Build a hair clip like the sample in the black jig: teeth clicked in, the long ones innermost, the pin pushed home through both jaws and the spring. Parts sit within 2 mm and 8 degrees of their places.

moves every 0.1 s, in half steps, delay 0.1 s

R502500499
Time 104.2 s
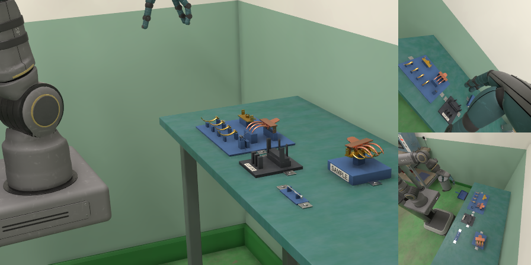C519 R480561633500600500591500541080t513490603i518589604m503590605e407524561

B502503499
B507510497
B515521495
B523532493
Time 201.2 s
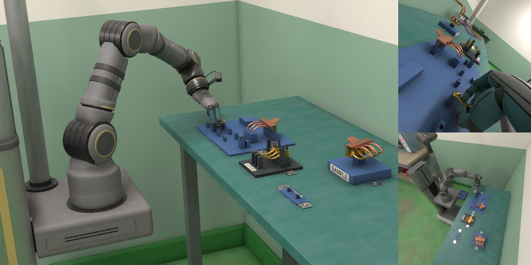C519 R508646691521597488522483404000t514531591i516547592m505537562e451574660

R500494500t500503499i500498499
R502482500500502502500m500500497
R502464498499504504500
R507450487497506506500m500500498
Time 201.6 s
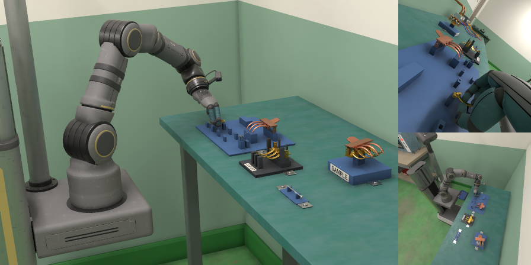C519 R508644691521597488522483404000t514531590i516547591m505537559e451574660

R516440468497506506500
R527448442497506507500
R541466412497506507500
R549486391497506507500
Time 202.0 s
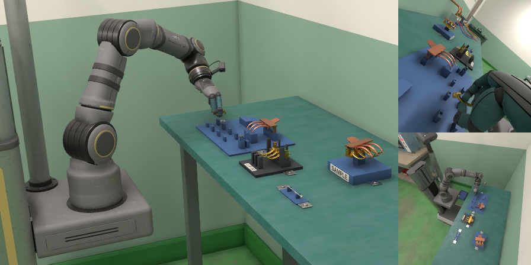C519 R511636685517598486519483403000t514531590i516547591m505537557e450571656

R553496382497508506500
R553498378495508505500
R555500378495508507500
R555500378495506507500
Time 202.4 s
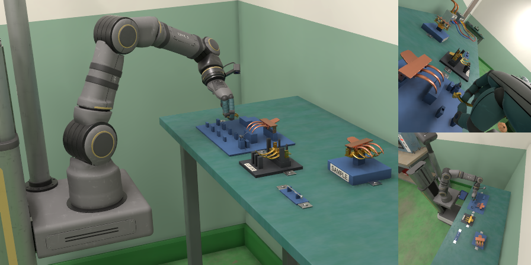C519 R517635668513598484516482403000t514531590i516547591m505537557e449569651

R555500380497506507500
R550500387497506506500
R546500399495506505500
R536500415495506505500
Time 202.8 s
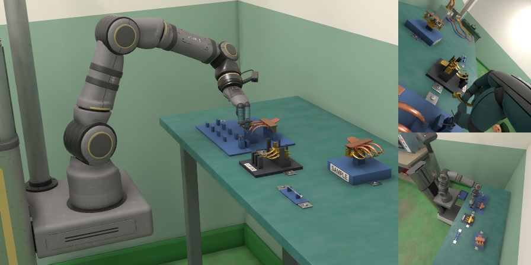C519 R526635648508598481513480403000t514531590i516547591m505537557e451569646

R528500436495506507500
R520500457497506506500
hold
hold
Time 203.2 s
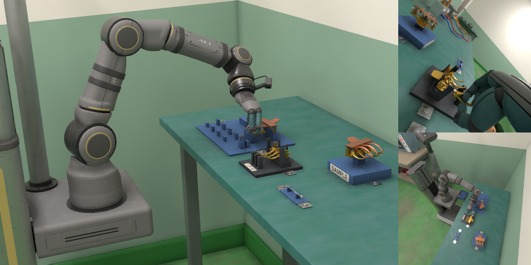C519 R531635636503598478510478403000t514531590i516547591m505537557e454570645

hold
hold
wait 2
R507500483496498499500
R515502466490498498500
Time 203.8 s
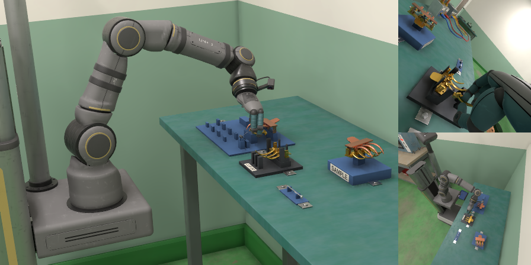C519 R531635635504597478510478403000t514531590i516547591m505537557e454570645

R518514457486498497500
R518528461487498495500t501501500
R513536476491498496500
R508536487
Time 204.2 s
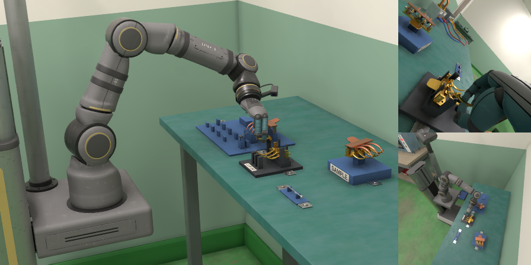C519 R534637629505596472511471405000t515531590i516547591m505537557e456571645

R505526497
R502516498
R502510500
hold
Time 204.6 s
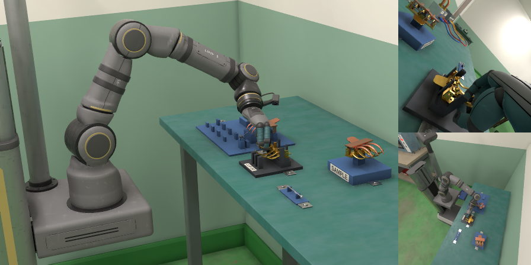C519 R534642628506595470511470405000t515531590i516546591m505537557e458572646

hold
hold
hold
R498500500
